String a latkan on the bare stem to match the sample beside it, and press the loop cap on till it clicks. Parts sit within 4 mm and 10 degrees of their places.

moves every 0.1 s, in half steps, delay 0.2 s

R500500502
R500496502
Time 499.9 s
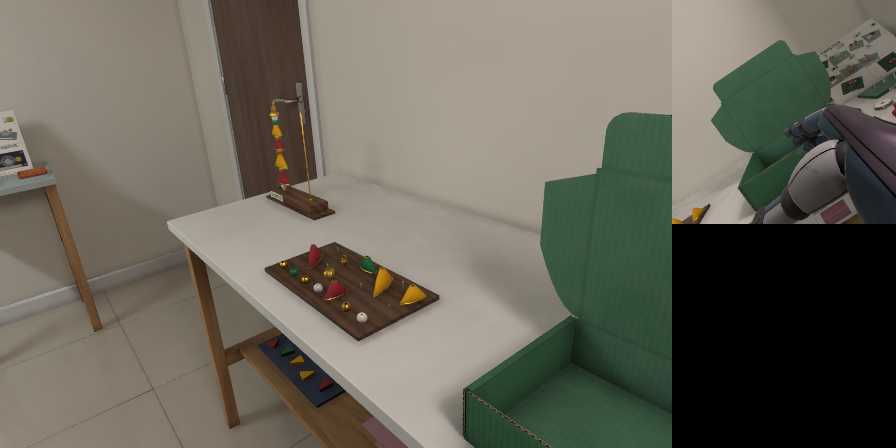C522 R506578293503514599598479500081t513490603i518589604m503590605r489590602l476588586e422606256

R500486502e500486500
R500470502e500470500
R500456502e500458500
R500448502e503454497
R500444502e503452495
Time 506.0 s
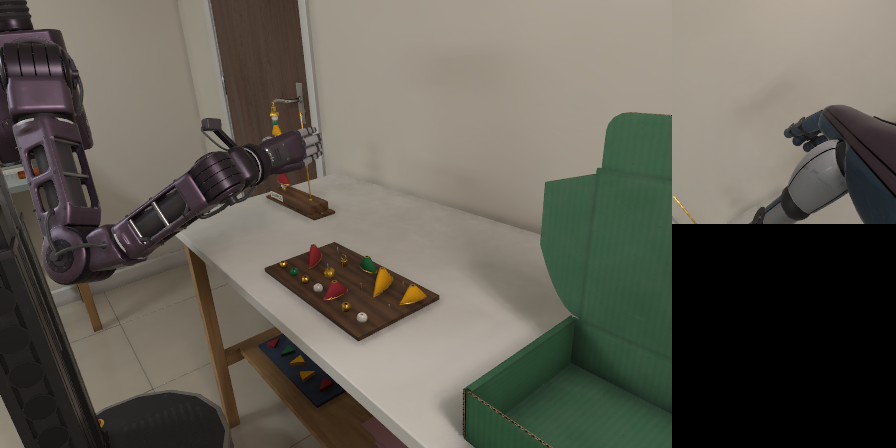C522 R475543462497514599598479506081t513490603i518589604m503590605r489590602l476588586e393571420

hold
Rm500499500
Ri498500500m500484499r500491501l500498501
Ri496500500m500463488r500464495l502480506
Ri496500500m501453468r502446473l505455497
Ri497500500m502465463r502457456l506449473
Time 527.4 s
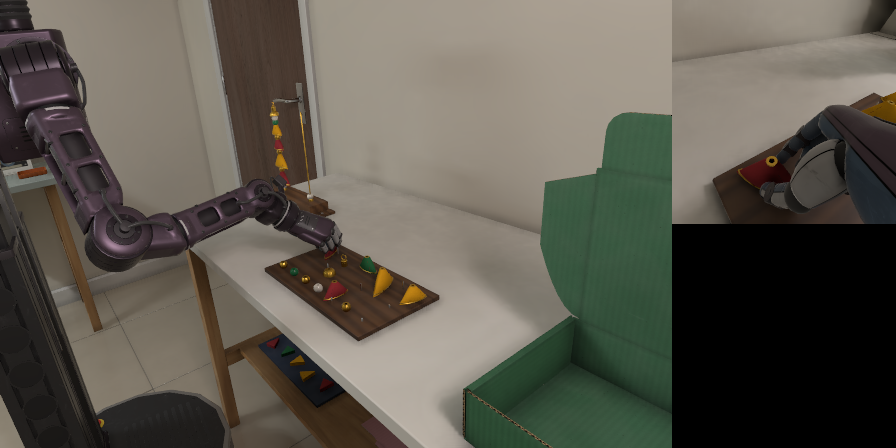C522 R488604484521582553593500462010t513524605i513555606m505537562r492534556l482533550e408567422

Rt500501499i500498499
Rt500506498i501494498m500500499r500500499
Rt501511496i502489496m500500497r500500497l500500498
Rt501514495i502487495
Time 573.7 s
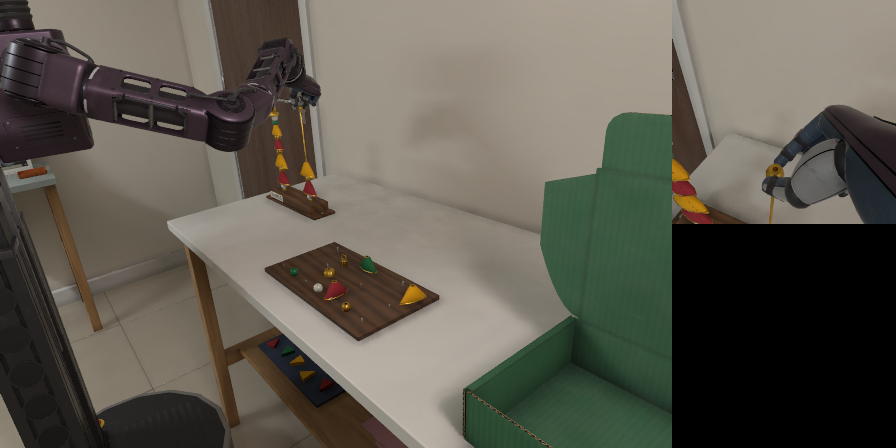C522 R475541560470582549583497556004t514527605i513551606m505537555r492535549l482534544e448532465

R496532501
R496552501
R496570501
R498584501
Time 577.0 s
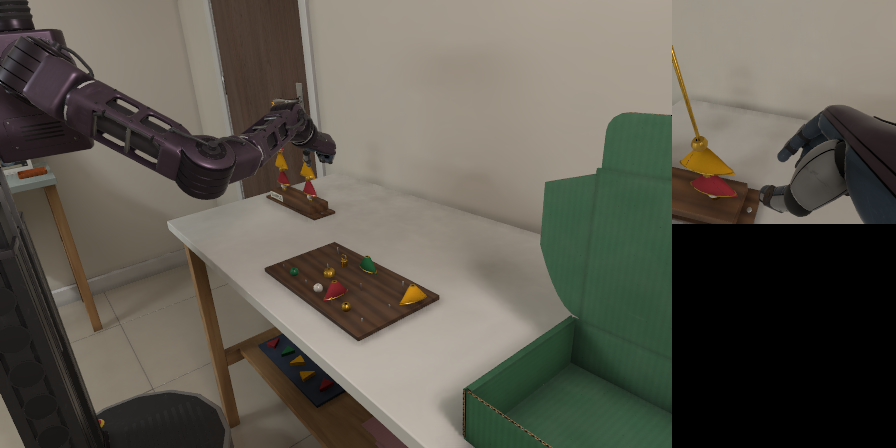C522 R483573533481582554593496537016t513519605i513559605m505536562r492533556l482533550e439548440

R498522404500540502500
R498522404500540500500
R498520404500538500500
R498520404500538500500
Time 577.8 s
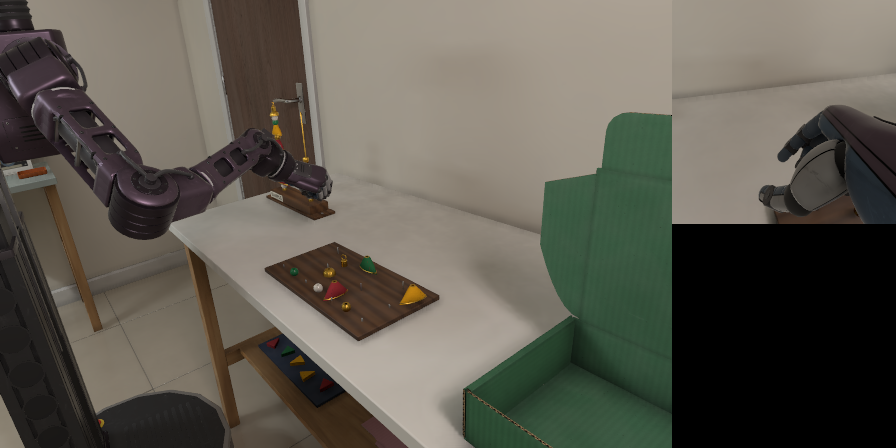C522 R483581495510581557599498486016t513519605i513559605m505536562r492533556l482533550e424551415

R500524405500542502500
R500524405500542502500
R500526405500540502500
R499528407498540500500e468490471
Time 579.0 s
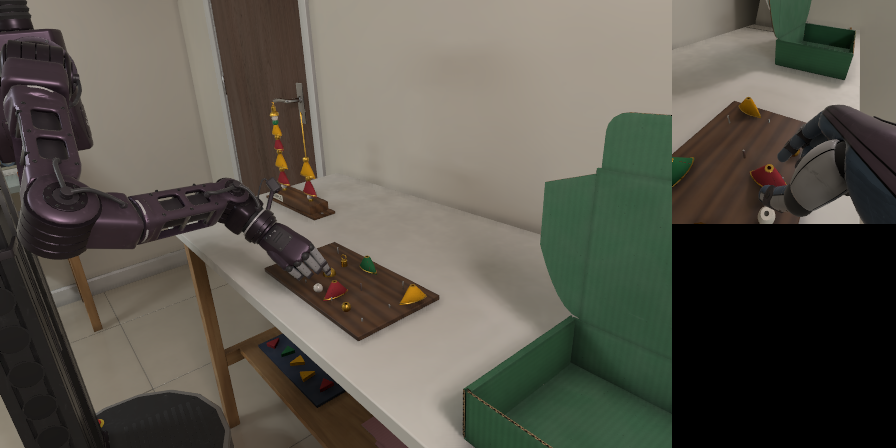C522 R484597438548582533556500417016t513519605i513559605m505536562r492533556l482533550e404547396

hold
hold
hold
hold
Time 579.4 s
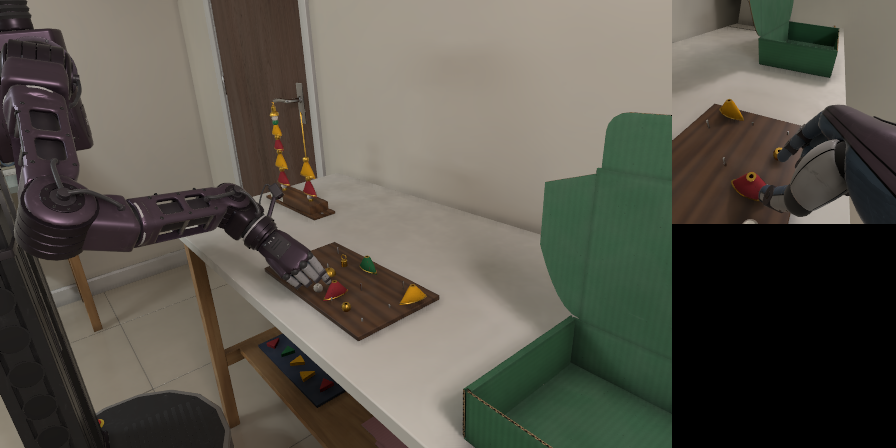C522 R485598435549582530553500415016t513519605i513559605m505536562r492533556l482533550e403548397

hold
R501500504
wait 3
R507508506
R515518512
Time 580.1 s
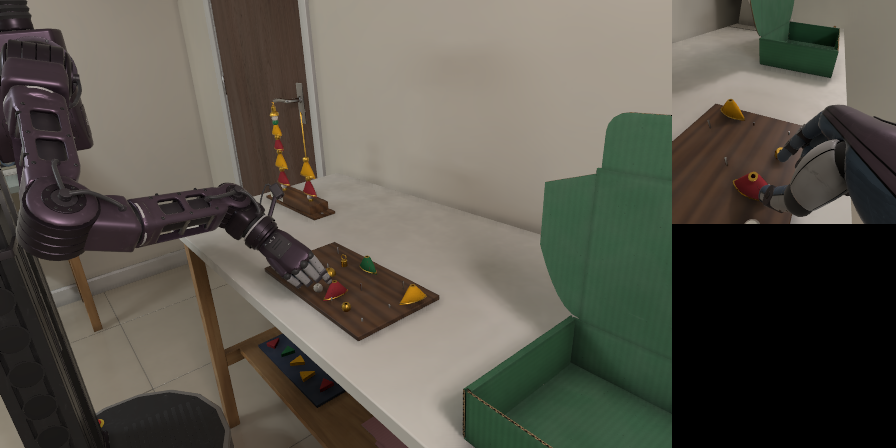C522 R485598436549582530553500415016t513519605i513559605m505536562r492533556l482533550e403548397

R521530516
R523536516
R515534512
R508526508
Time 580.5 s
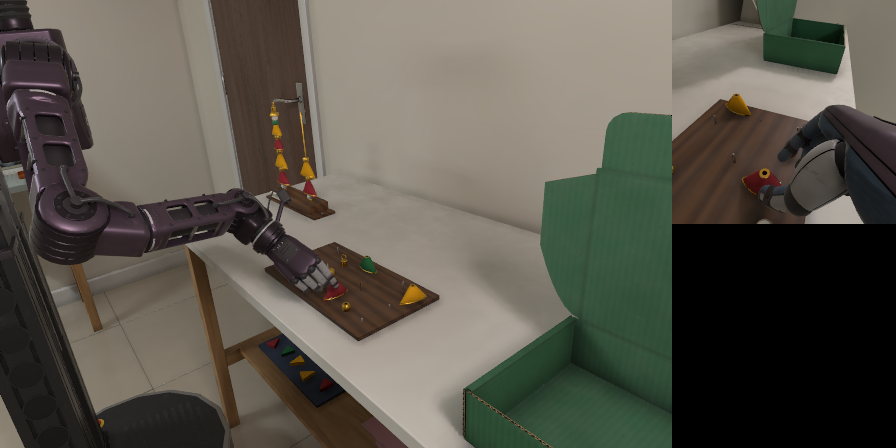C522 R488603438548582530553500415016t513519605i513559605m505536562r492533556l482533550e404551400

hold
R500506502
hold
hold
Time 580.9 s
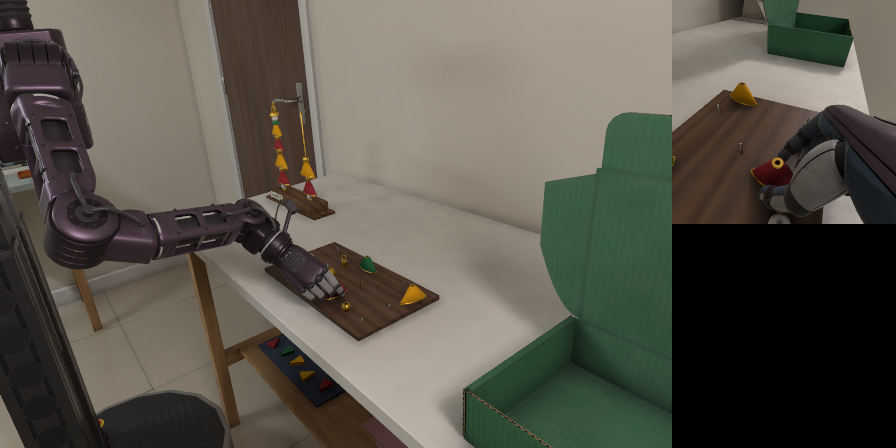C522 R490607439549582530553500415016t513519605i513559605m505536562r492533556l482533550e405555404

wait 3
R498498500
hold
hold
R500498500
hold
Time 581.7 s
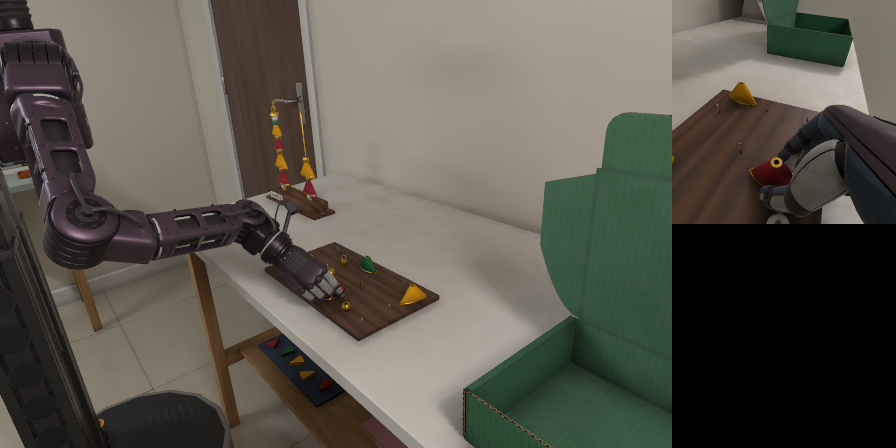C522 R490607439549582530553500415016t513519605i513559605m505536562r492533556l482533550e405555404

hold
Rt500506500i500495500
hold
Rt500506500i500494500
Rt500505500i501494500
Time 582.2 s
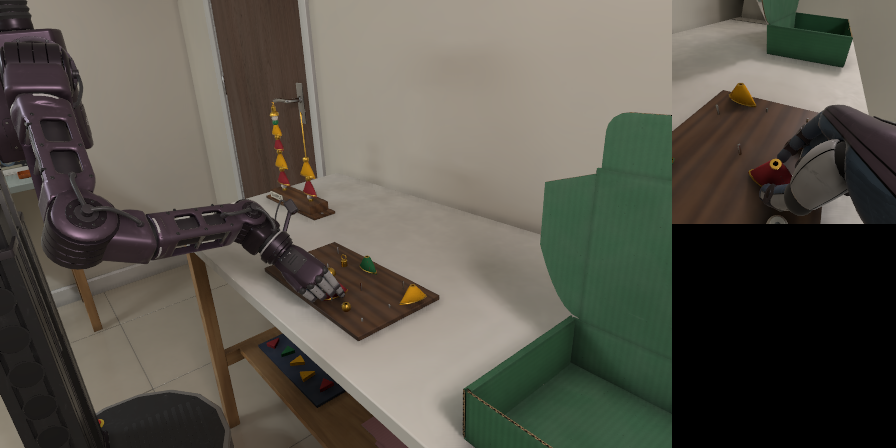C522 R490607439549582530553500415010t513523605i513556606m505536562r492533556l482533550e405555404

Rt499500500i501494500
Rt500504499i501496499
Rt501510497i501492497m500500498r500500498l501500498
Rt502517494i502488495m500500497
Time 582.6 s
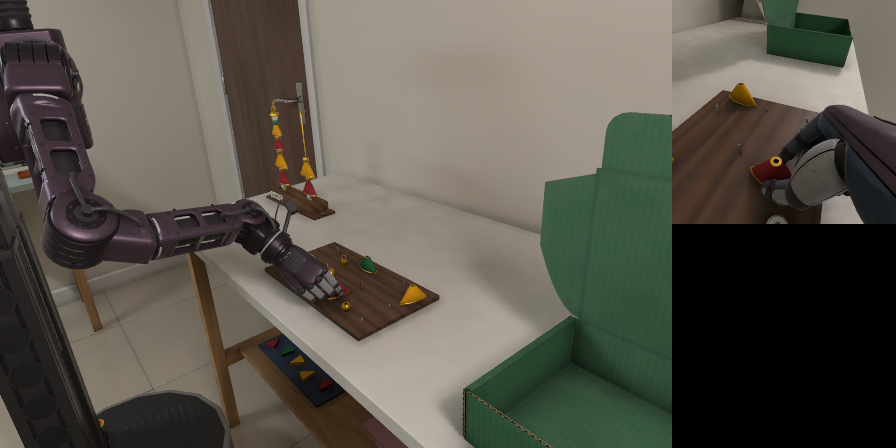C522 R490607439549582530553500415008t513524605i513553606m505536562r492533556l482533550e405555404

Rr500500497
Rt501515495i501487495m500500497l501500498
Rt501514496i501486496m500500497r500500498
Rr500500498l500500498
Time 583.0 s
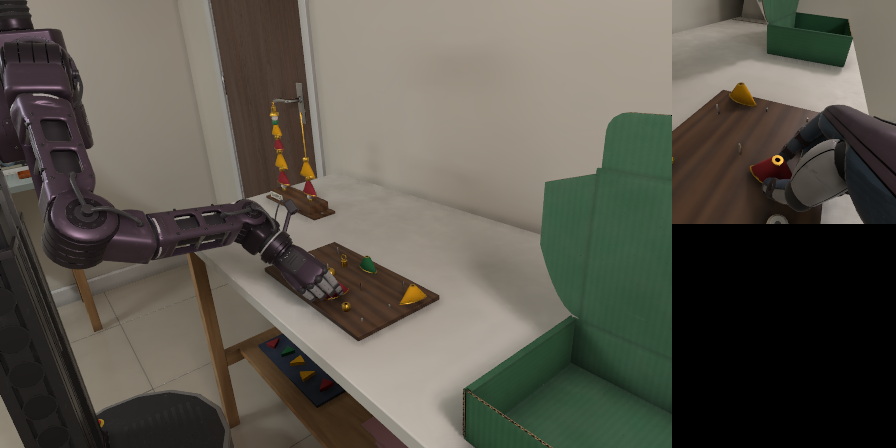C522 R490607439549582530553500415006t513526604i514553605m505536559r492533553l483533548e405555404

Rm500500497r500500498l500500498
R500496502
R500482502m500500498r500500498l500500498
R499462506500498500500m500500498r500500498e509478482
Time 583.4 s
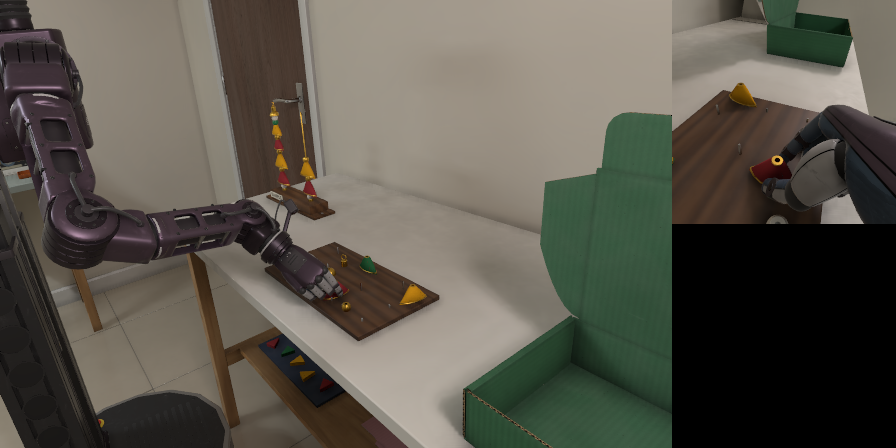C522 R490607439549582530553500415006t513526604i513552606m505537555r492533551l483533546e405555404

R497438520500494500500e516468477
R496424538500488500500
R494426564500476500500m500501499r499501499l500501499
R493436585500466500500
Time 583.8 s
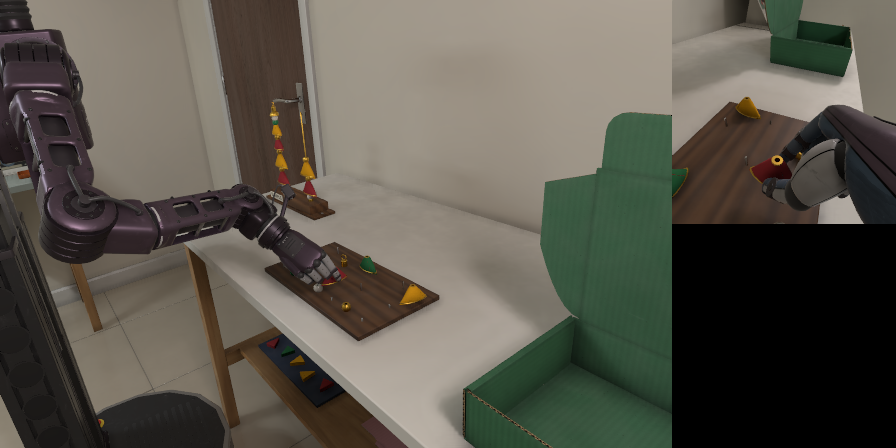C522 R489596442547582532556500417006t513526604i513552606m506537554r492533549l482533544e408550401

R492442597500462500500
R493444599500460500500e535490515
R493446601500460500500i502486495r500501499l500501499e538490520
R491446599500460500500
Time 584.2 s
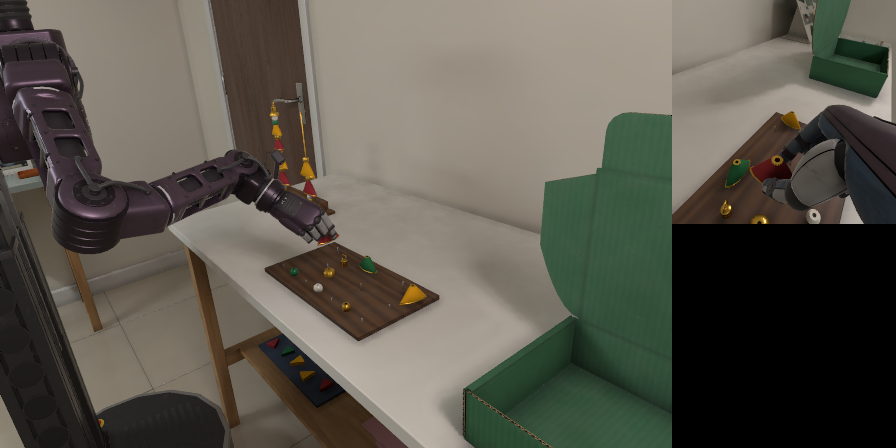C522 R488585458539582541572500431006t513526604i513552606m506538553r491534548l482534543e411549402

R491444601500460500500
R491444601502460500500
R493444601502460500500
R493444601502460500500
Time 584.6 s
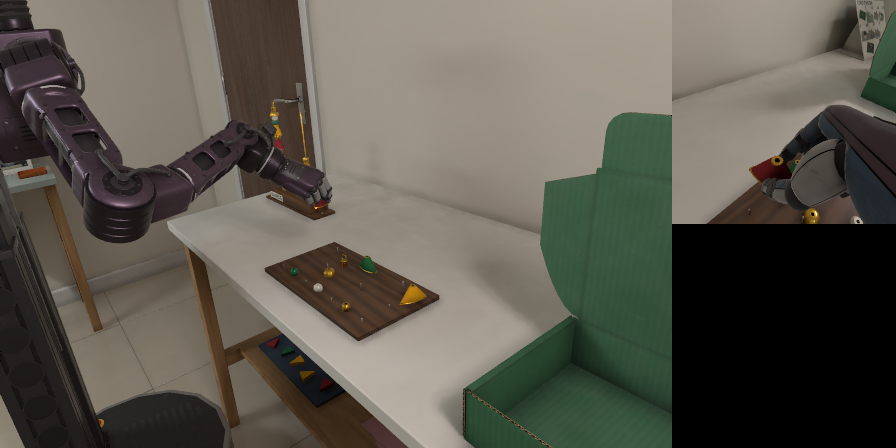C522 R486574478527582550589500453007t513526605i513552606m506538553r492535547l482535543e419548407

R493444601500460500500
R493444601500460500500e554478553
R490444603500460500500e559464550
R491444601502460500500e557454550
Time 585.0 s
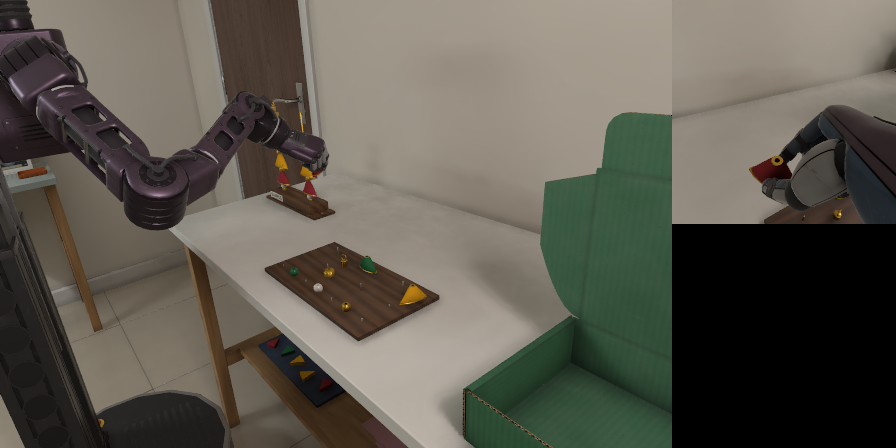C522 R484563499512582556598500480007t513526605i513552606m506538553r492535547l482535543e428548418

R491444599502460500500e551462560
R493444599502462500500e544468569
R493444601500460500500e540470578
R492444603500460500500e538456576
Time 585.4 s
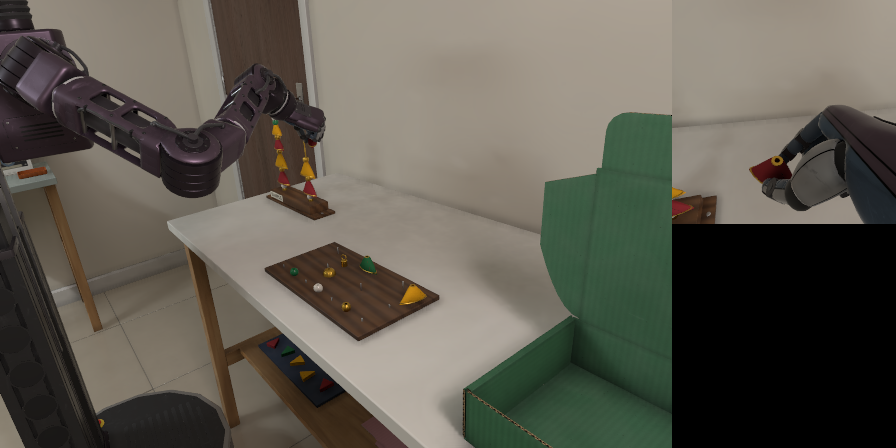C522 R482552519496582557600500508007t513526605i513552606m506538553r492535547l482535543e440541430

R490446603500462500500e534452577
R490450603502462500500
R491464601502464500500
R492480595502468499500
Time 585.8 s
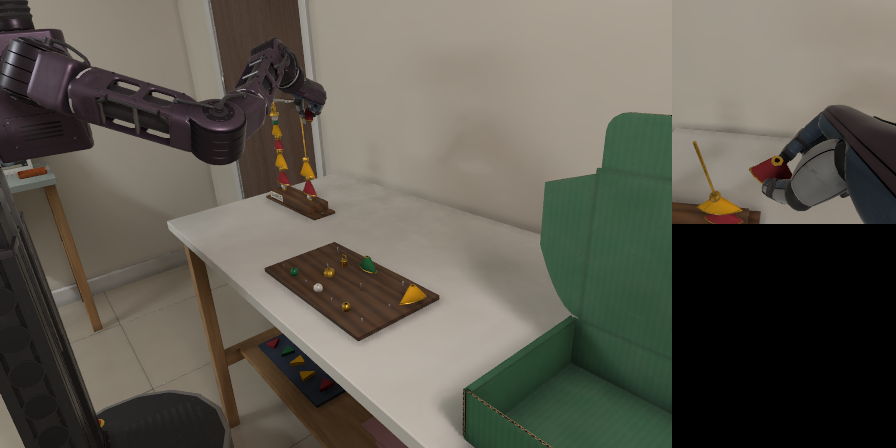C522 R481541540480582553594501534007t513526605i513552606m506538553r492535547l482535543e448533446

R493492577500474498500
R492498554500482500500
R495502526500492500500
hold
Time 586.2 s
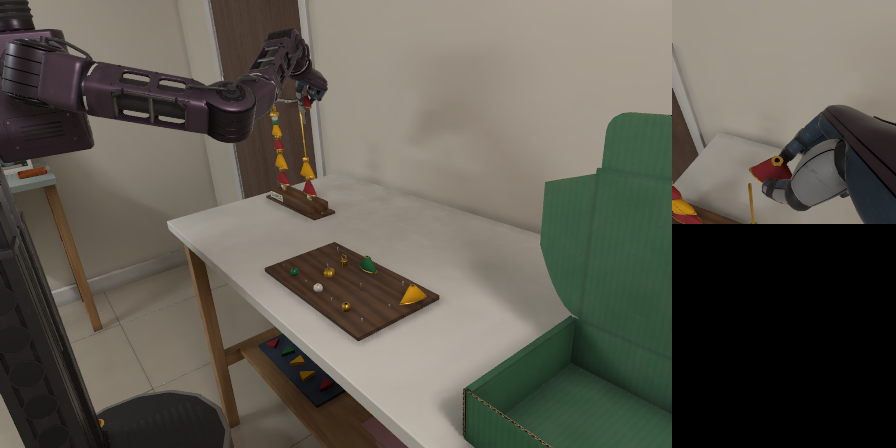C522 R479538558468582547584501555007t513526605i513552606m506538553r492535547l482535543e450527466

R498500501
hold
hold
hold
hold
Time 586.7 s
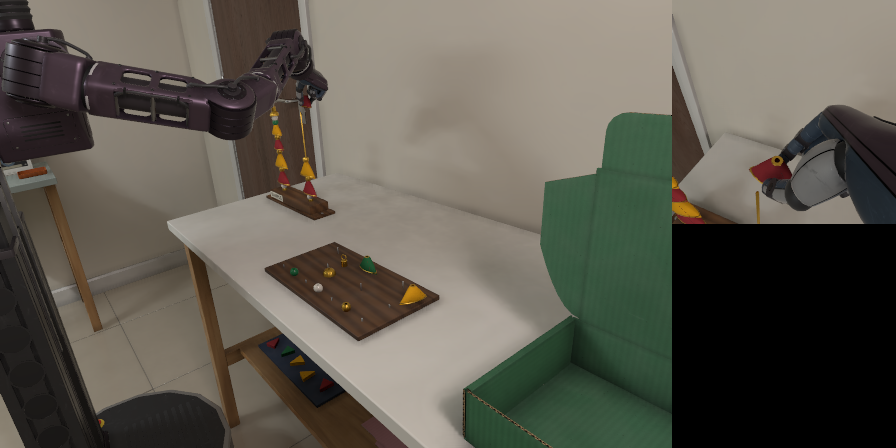C522 R479538559468582547583500556007t513526605i513552606m506538553r492535547l482535543e450527467

hold
R496500501
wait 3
R483498502501496496500
R472498505502494492500
R474506506502496492500
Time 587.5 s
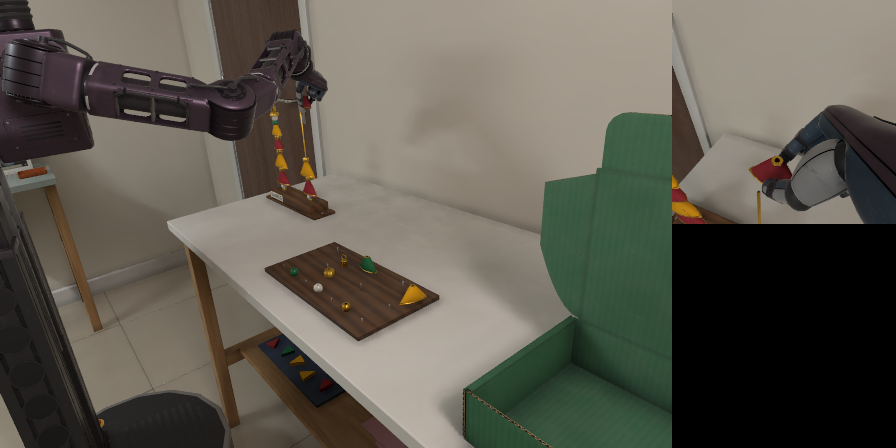C522 R478538560468582547583499556007t513526605i513552606m506538553r492535547l482535543e450527466

R483512504501498496500
hold
R496504501500498500500
hold
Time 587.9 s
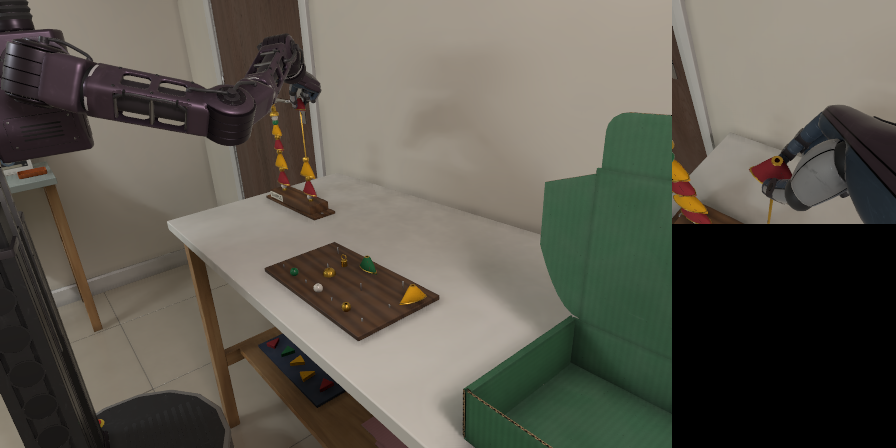C522 R475540560470583547581496558007t513526605i513552606m506538553r492535547l482535543e449529465

hold
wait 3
R498502501
R498508501
R496518501
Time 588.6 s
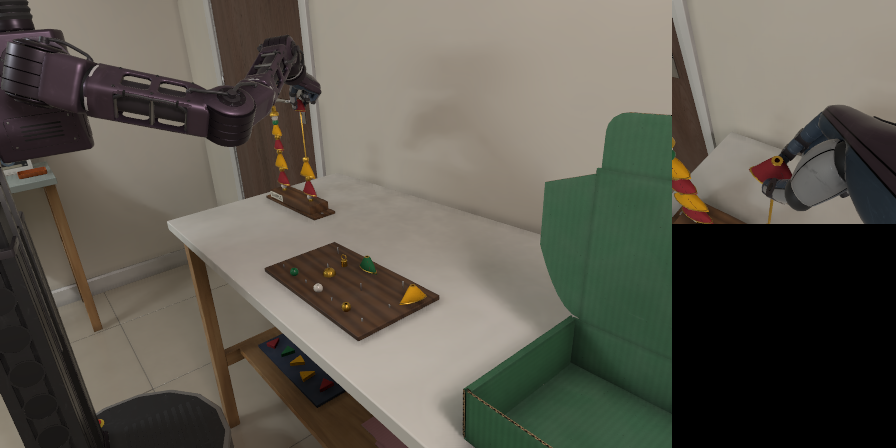C522 R475540560470583547581496559007t513526605i513552606m506538553r492535547l482535543e449529465

R496528501
R496546501
R498562501
R498576501
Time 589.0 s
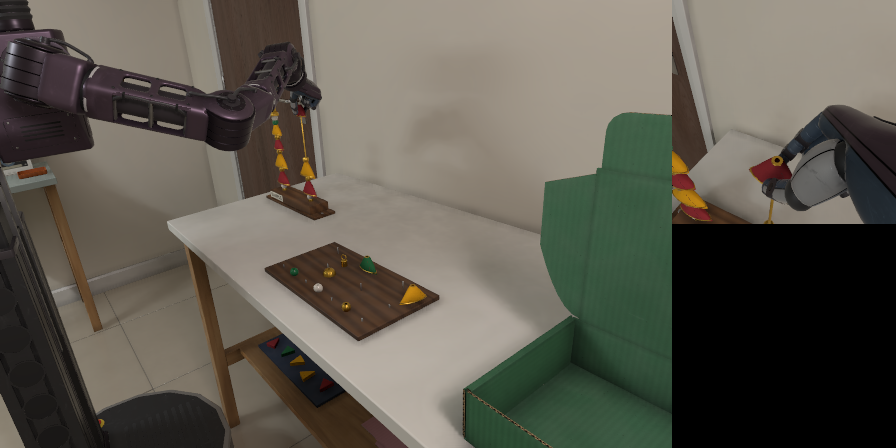C522 R475546560470583547581496559007t513526605i513552606m506538553r492535547l482535543e448533465

R498584501
R496580501e485532492
R496570499
R496552499
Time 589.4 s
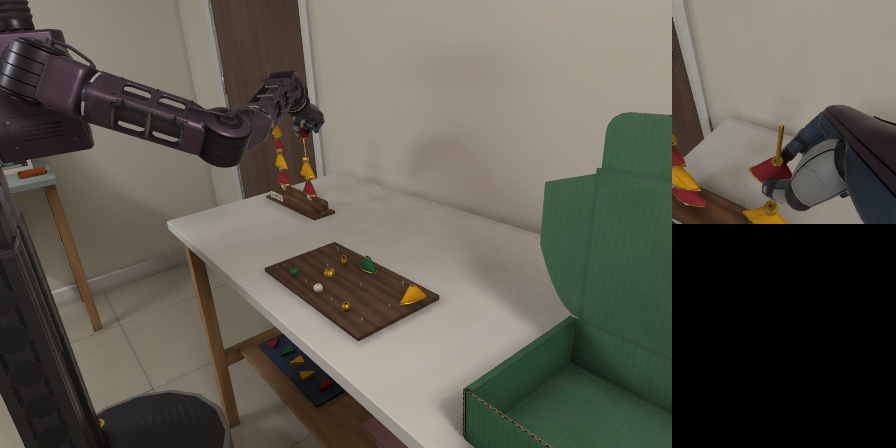C522 R475560560469583547581496559007t513526605i513552606m506538553r492535547l482535543e445539464

R498536501
R498518501
hold
hold
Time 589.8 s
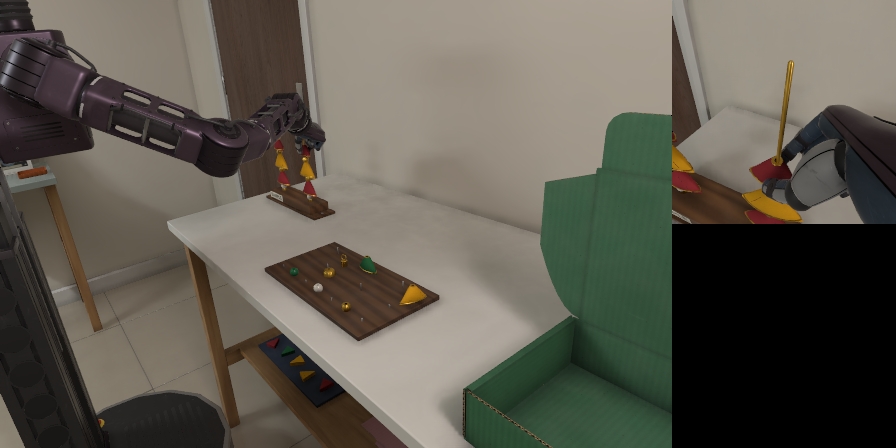C522 R474570560470583547581496559007t513526605i513552606m506538553r492535547l482535543e443543464

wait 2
Rt501507498i501493498r500501500
Rt501500500i500499500r500500499
Rt500498500i500502500r500499500
Rt500496500i500504500r500499500
